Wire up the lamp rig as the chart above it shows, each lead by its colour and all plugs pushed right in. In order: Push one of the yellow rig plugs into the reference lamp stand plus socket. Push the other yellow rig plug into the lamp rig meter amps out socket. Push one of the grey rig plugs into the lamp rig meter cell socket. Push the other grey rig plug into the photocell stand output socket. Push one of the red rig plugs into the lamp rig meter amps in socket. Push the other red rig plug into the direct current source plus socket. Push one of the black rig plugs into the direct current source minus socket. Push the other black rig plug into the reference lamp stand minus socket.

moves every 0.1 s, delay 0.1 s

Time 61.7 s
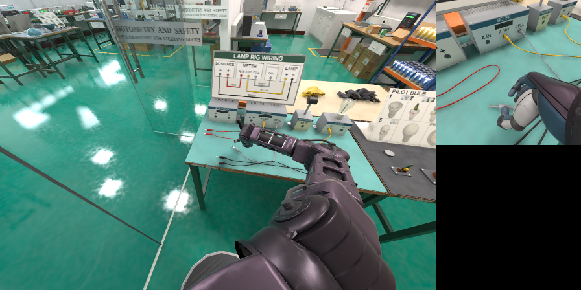C547 R529641385451580535584533544013t514522590i514557591m505537562r492534555l482533550e576584312

R508509492508488486500
R509513492509488487500
R509517492509488488500
R507517493508490490500
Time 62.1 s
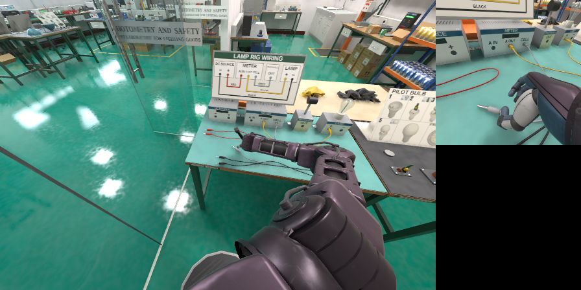C547 R533646382460584537579511560013t514522590i514557591m505537562r492534555l482533550e578584310

R505514495506493492500
R502508497503496496500
hold
hold
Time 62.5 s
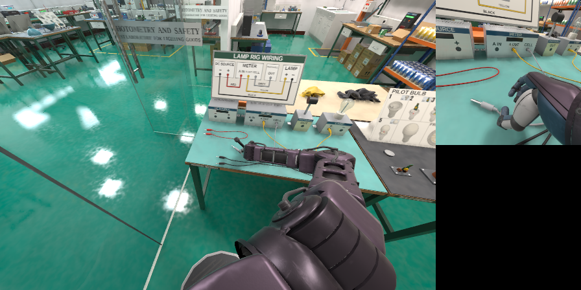C547 R535651381464585539574500567013t514522590i514557591m505537562r492534555l482533550e579586307

hold
R493507506
R487514513500499500500
R484522515
R487523512501499499500
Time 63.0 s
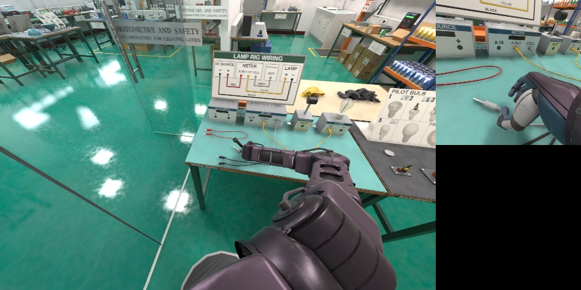C547 R532653383464585539574501567013t514522590i514557591m505537562r492534555l482533550e576589308

R492519507
R496512503e491506502
R499505500e497501502
hold
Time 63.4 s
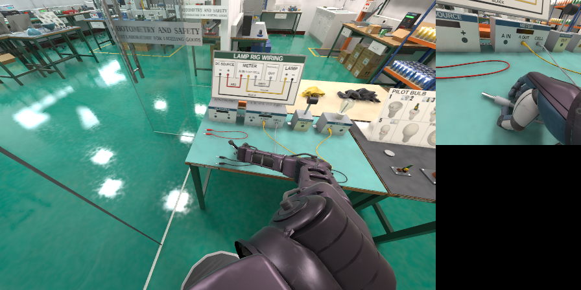C547 R529661387464585539573500568013t514522590i514557591m505537562r492534555l482533550e570596309

hold
hold
R500500499t500504500i500495500
hold
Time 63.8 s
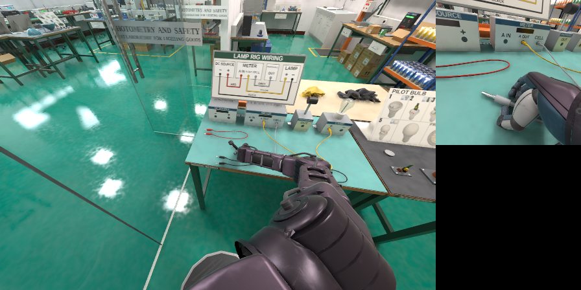C547 R529661387464585539573500568013t514522590i514557591m505537562r492534555l482533550e570595309

Rt500504500i501495500
Rt500503500i501495500
R499499500i501495500
Rt499498500i500495500
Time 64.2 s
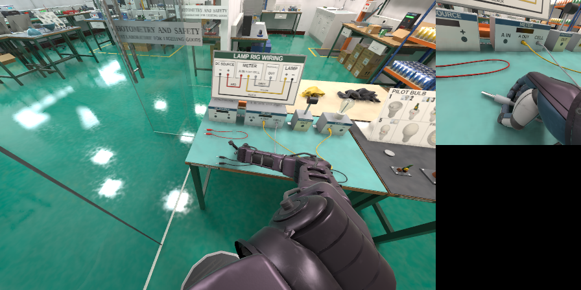C547 R529661387464585539573500568006t515525591i515551592m505537562r492534555l482533550e570595309

Ri500495500
Rt500507497i501493496m500500499r500500499
R499496499t502516493i503488492m500500497r500500497l501500498
R499490499t502514493i502491493
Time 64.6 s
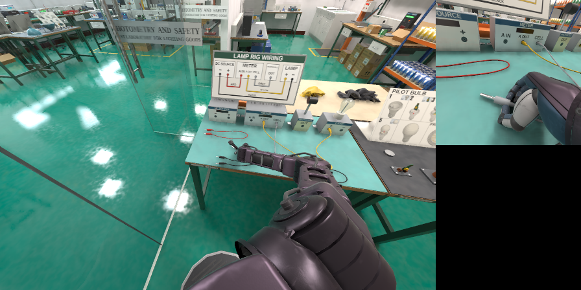C547 R529661387464585539573500568003t514525590i516546591m505537561r492534555l482533550e570595309

R499480499t502514494i502490494m500500497
R500470499t502514493i502489493m500500497r500500498l500500498
R500464500r500500498
R500464500t502514493i502488492m500500497r500500498l500500498
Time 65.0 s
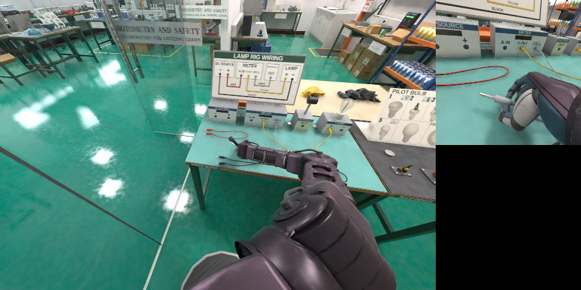C547 R529652387464585539573499568002t515527590i517547591m505537557r492534552l482533547e572592310

R499476499t502515492i502487491r500500498l501501498
Rt502516492i502486491m500500498r500500498
Rt502516491i503486491m500500498r500500498l500501498
R499500500r500501498
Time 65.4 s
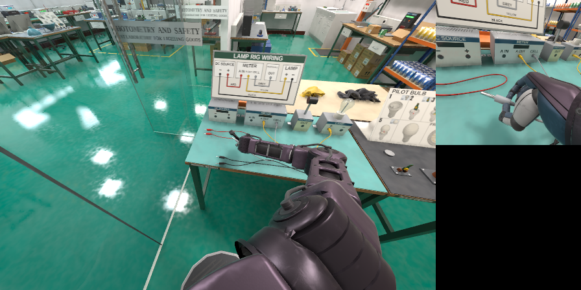C547 R529645387464585539573500568002t515527590i516547591m505537555r492533550l483534545e575587310

Ri503485490m500501498
B499498500
B497492500
Rr499501499l500501499 B495484500
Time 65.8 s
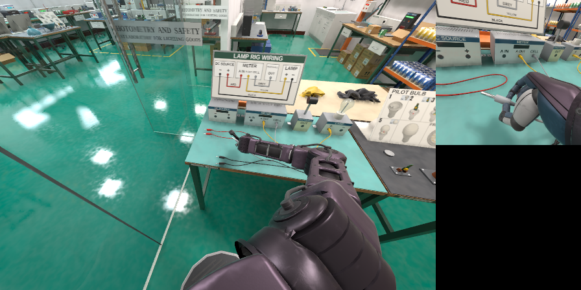C547 R529645387464585539573499568002t515528590i516547591m505538553r492534548l482534544e575587310

B492475500
B489467501
B486459501
B484454501
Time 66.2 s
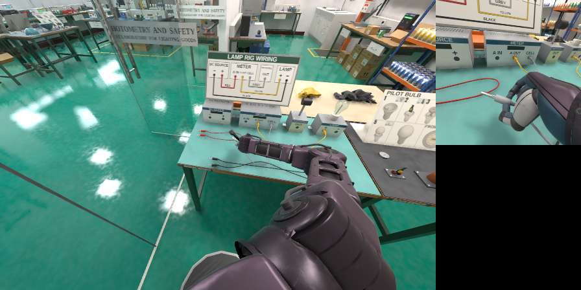C547 R530645387464585539573500568002t515528590i516547591m505538553r491535547l482535543e574587310

B482449501
B481445501
B481443500
B481443500
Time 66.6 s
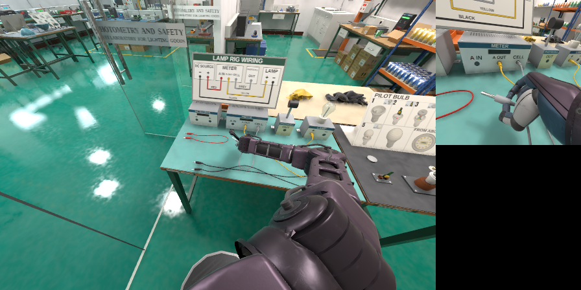C547 R529645387464585539573500568002t515528590i516547591m505538553r491535547l482535543e572587310

B480442501
B481445501
B482447501
B484452501
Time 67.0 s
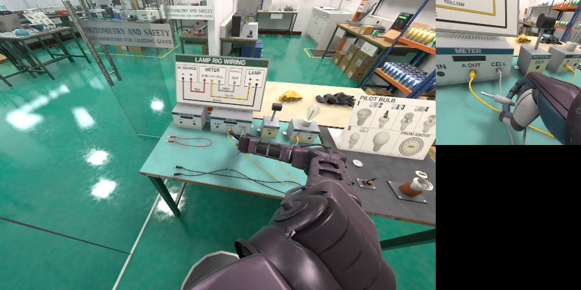C547 R529645387464585539573500568002t515528590i516547591m505538553r491535547l482535543e572587310

B485457501
B487464501
B490472500
R498499499500500500500 B494481500
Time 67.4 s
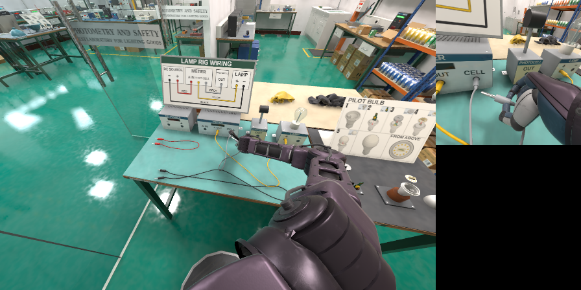C547 R528645387464585539573500568002t515528590i516547591m505538553r491535547l482535543e573587310

B497489500
hold
hold
hold
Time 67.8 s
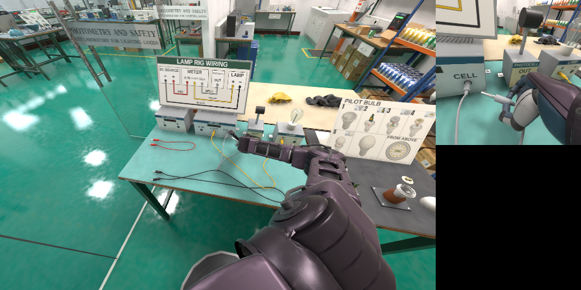C547 R529645387464585539573500568002t515528590i516547591m505538553r491535547l482535543e575587310

hold
hold
R501496495498503502500
R502492489495507504500
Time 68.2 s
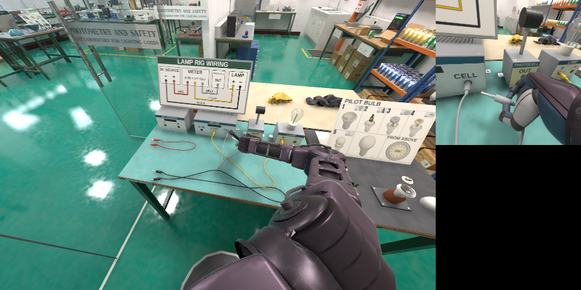C547 R529645387464585539573500568002t515528590i516547591m505538553r491535547l482535543e575587310

R505488485493511507500
R507488485492513509500t503517490r500501500
R508490486492514510500t503519488i504483488
R509492488492514511500t504521487i505481486
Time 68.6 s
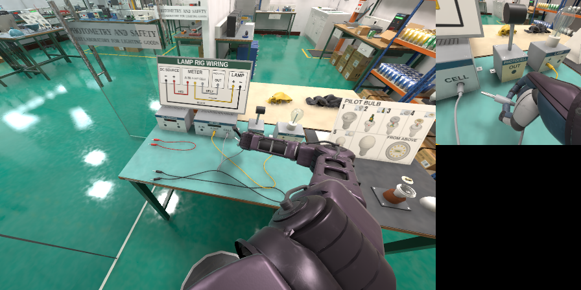C547 R531641382461584537582514556002t515528590i516547591m505538553r491536547l482535543e578584310

R509494491492514511500
R509496493492514511500i505481485
R509498495493514512500t503521486
R510500497494514512500
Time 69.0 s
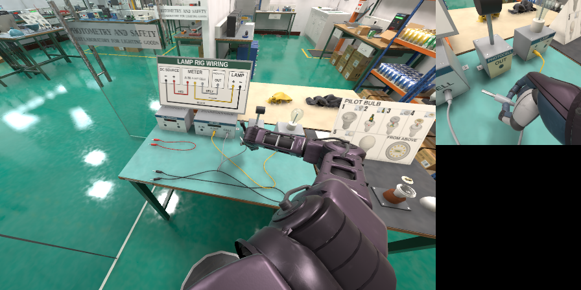C547 R535639378455582536587532537002t516528590i515547591m505538553r491536547l482535543e581580309

R511502498495513512500
R511502499495513513500
R512503499496514513500
R512503500497514513500
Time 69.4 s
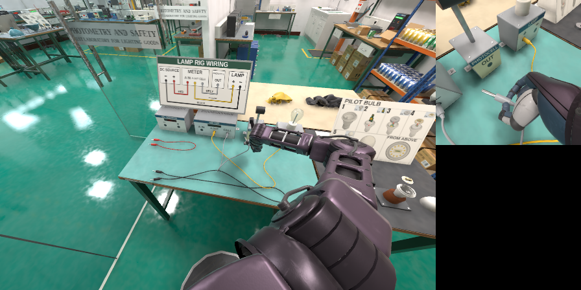C547 R539640378448576540585549517002t516528590i515547591m505538553r491536547l482535543e584576308

R512505501497514513500
R512507503498514513500
R512509505499514513500
R512511508500513513500
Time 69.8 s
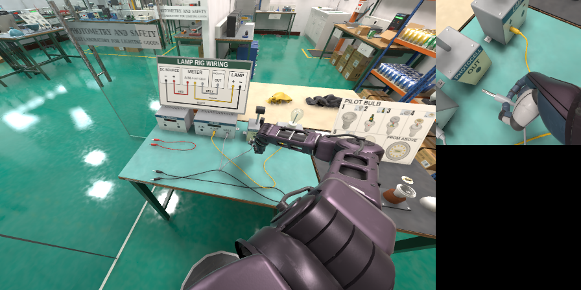C547 R544642379444567548577564500001t516528590i515547591m505538553r491536547l482535543e586574307

R513515511500513514500
R513516513501513514500e497511499
R511515512501511511500
R508512510502509508500
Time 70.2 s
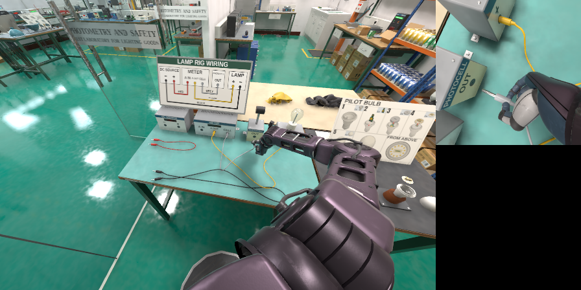C547 R549647384442556559562577487001t516528590i515547591m505538553r491536547l482535543e586577306

R504507505
hold
hold
hold
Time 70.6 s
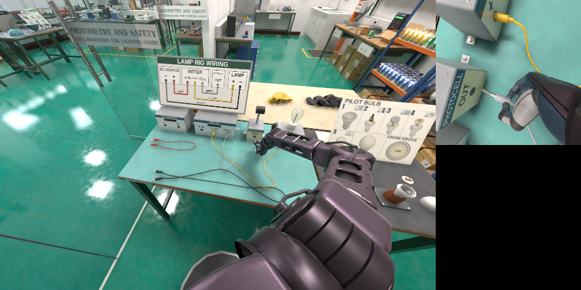C547 R551649386442552563557581485001t516528590i515547591m505538553r491536547l482535543e584580305

R497502506501496500500
R496504512501492500500
R496504511
hold
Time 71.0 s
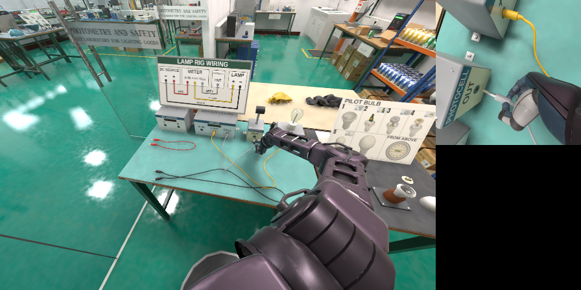C547 R550651389438552559558581489001t516528590i515547591m505538553r491536547l482535543e582582306

hold
hold
Rt502520487i505480484
hold
R499499500501499500500
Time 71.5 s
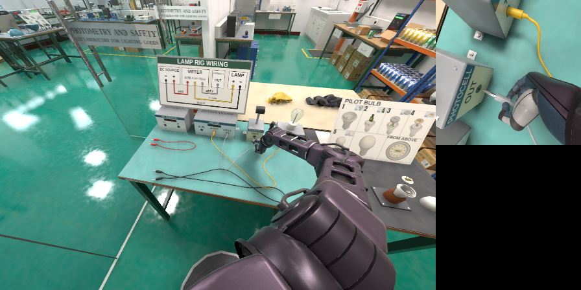C547 R549651390438552559558581490001t516528590i515547591m505538553r491536547l482535543e581584307

hold
R500499501501499499500
R501499502501500499500
R500499503
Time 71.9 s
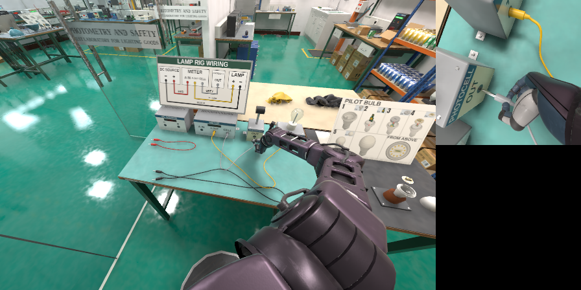C547 R550651390438552559559581492001t516528590i515547591m505538553r491536547l482535543e581584307

R500499505
R501500507
R501500509
R502499511
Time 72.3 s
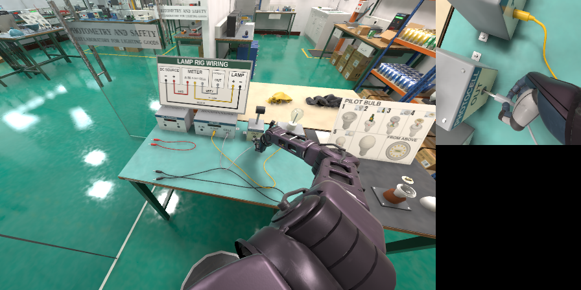C547 R550651393438551559559581492001t516528590i515547591m505538553r491536547l482535543e580585308

R502499511
R502498510
hold
hold
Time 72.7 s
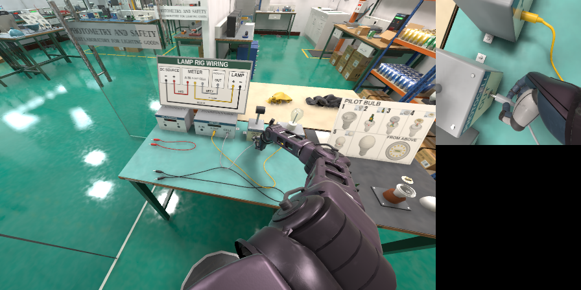C547 R551651396438552559559581491001t515528590i515547591m505538553r491536547l482535543e576587310

hold
R500499503t502517491i504483488
R501500503t500507497i501493496
R501500501t500499500i500501500
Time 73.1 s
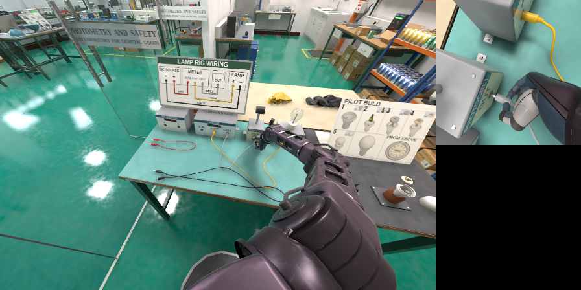C547 R551651397438552559559581491002t515528590i515547591m505538553r491536547l482535543e576587310

R500500498501501500500t501497500i500503500
R499499492504506499500t501496500i500504500
R498499487507510499500t501505499i501496499m500499510r500498508l500498507
R497499488507508499500t501516494i502487494m500499508r500498506l501498506
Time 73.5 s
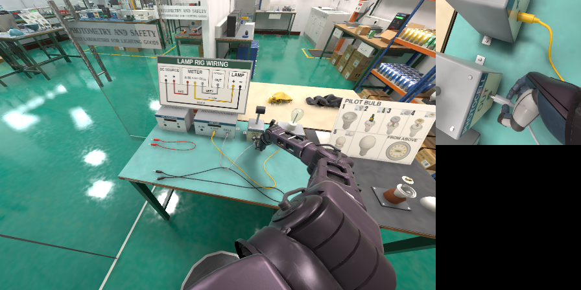C547 R551651395442550564559580491007t515524590i515550591m505538553r491536547l482535543e578586308

Rt502523488i504481487m500500503r500499503l500499503
Rt502521487i503482486m500500497r500500498l501500498
R499500501t502518489i502486490m500500497
R499499502t502514492i502489493m500500497r500500498
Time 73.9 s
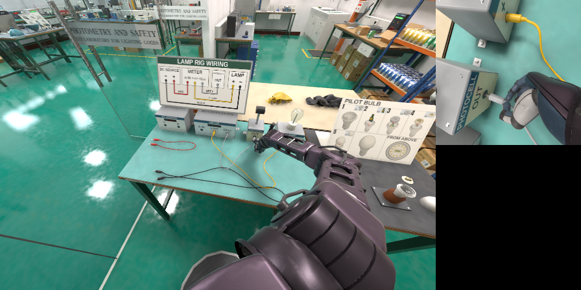C547 R551651393445547569559580492000t514530590i516545590m505537557r492534551l482533547e581585306

R499498504t503517490i503486491r500500498l500500498
R499498507t503519487i503484489m500500498r500500498
R499498509t504521485i504482487m500500498r500501498
R500498511t504522484i504481486l500501499
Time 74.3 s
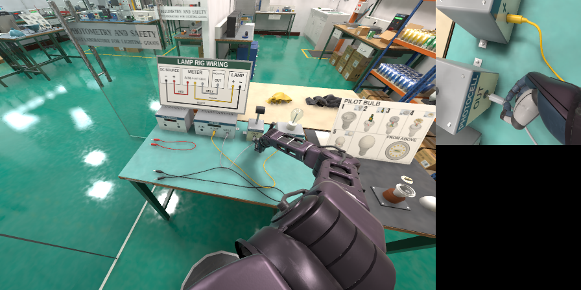C547 R551650395445547569559580492000t513530590i516545590m505537555r492534549l482533544e580586307

R500498513m500501498r500501499
R500498514r500501499l500501499
R499498512
R498498509t505523483i504481486l500501499
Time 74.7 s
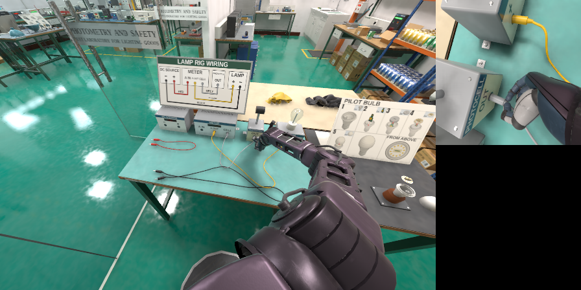C547 R552650397445548569559580492000t513530591i516545590m505538553r492535548l482534543e578587308

hold
Rt507518489i503486491r500501499
Rt508516492i502490495
Rt506508499i500498502
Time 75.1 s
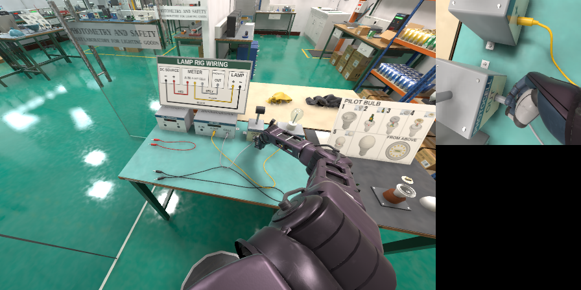C547 R552649399445547569559580492000t511540585i518534584m505538553r492536547l482535543e577587309

Rt505503501i499503503m500500502r500499501l501499501
Rt505501502i499504503m500499503r500499503l501499503
Rt505503501i500501501m500499504r500499504
R498500501m500499503l500499503
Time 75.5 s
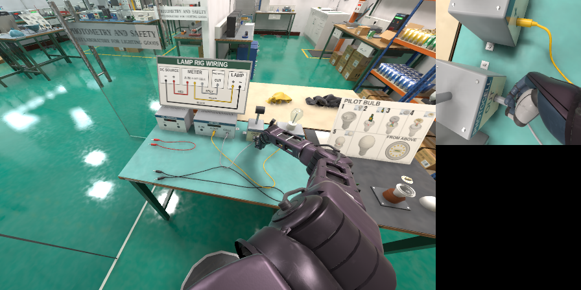C547 R552649399445547569559580492000t510539587i517537588m505537555r492535549l482534544e577587309

Rt504500501i500502501m500500503
R498501501t503496503i499506503m500500503r500499502l500499502
Rt503495503i500506503m500500503r500499503l500500502
Rt503500500i501501500l500500502
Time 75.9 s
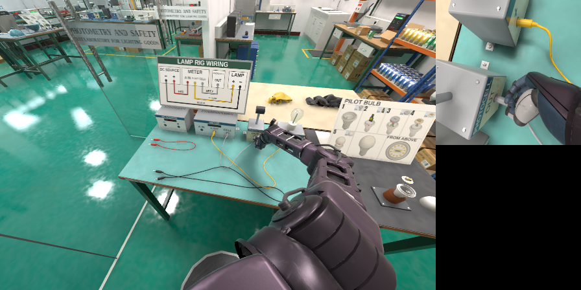C547 R552649398445547569559580492000t510540587i517539589m505537559r492534552l482533547e577587309

R497500500t504503499i501498499
R498500499t504497501i500503500m500500501
R500499498t503487504i498512503m500500502r500500501l500500501
Rt502481505i497518503m500500502r500500502
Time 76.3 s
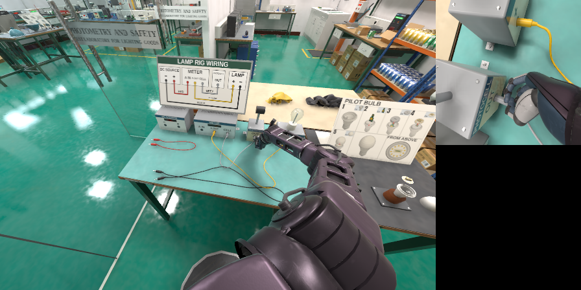C547 R552649398445547569559580492000t511540587i519540589m505537560r492534554l482533549e578587308

Rt502482504i497516503
R499499499t502490502i497510501
R501497496t501497500i498503500
R504492491
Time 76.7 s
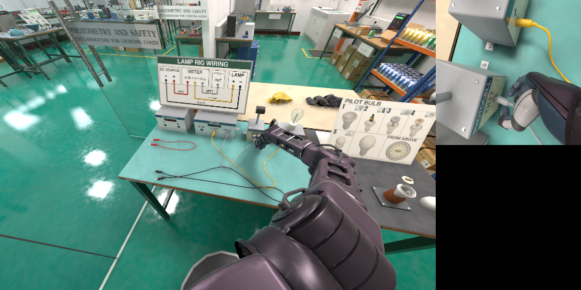C547 R552649398445547569559580492012t513522591i515557591m505537562r492534556l482533549e578586308

R507487483t501500499
R507483473
R506483467e526462489
R502488476e516474493
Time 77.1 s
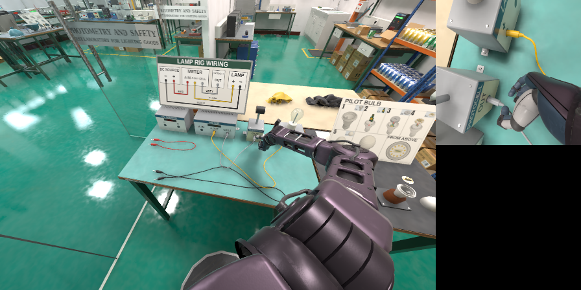C547 R555644390445547569559580492012t514522590i514557591m505537562r492534556l482533549e585579305

hold
hold
R499500500
hold
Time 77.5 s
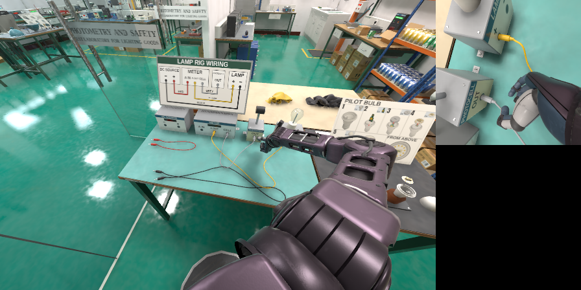C547 R555642386445547569559580492012t514522590i514557591m505537562r492534556l482533549e589572303

B502501500
B506506500
B513513500
B521520500
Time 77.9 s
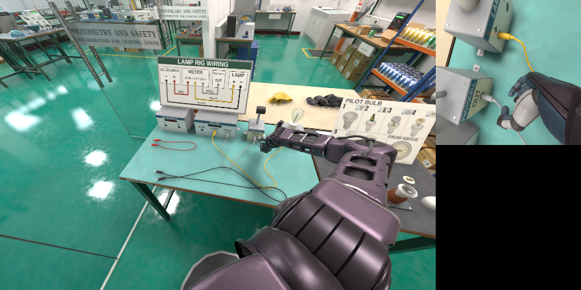C547 R555642386445547569559581492012t514522590i514557591m505537562r492534556l482533549e589572303

B528527500
B533533500
B538537500
B543542500
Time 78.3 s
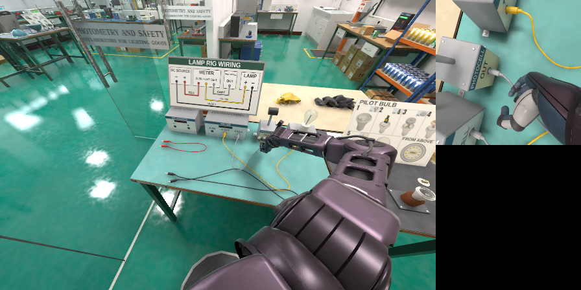C547 R555642386445547569559581492012t514522590i514557591m505537562r492534556l482533549e592572303

B546544501
B548547501
B549548500
B549548500
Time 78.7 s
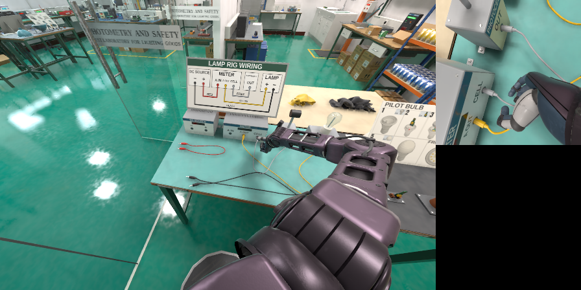C547 R555642386445547569559580492012t514522590i514557591m505537562r492534556l482533549e593572303

B549547500
B546545500
B544543501
B540539501
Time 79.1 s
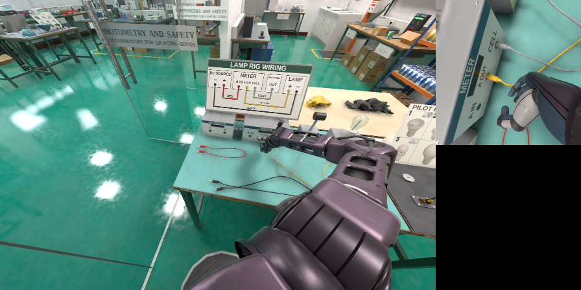C547 R556642386445547569559580492012t514522590i514557591m505537562r492534556l482533549e593572303

B535533500
B529528500
B522522500
B515515500
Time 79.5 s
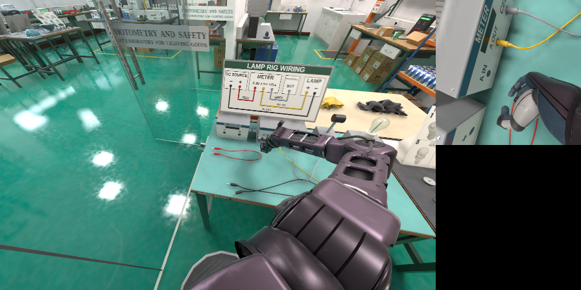C547 R556642386445547569559580492012t514522590i514557591m505537562r492534556l482533549e592572303

B508508500
hold
hold
hold
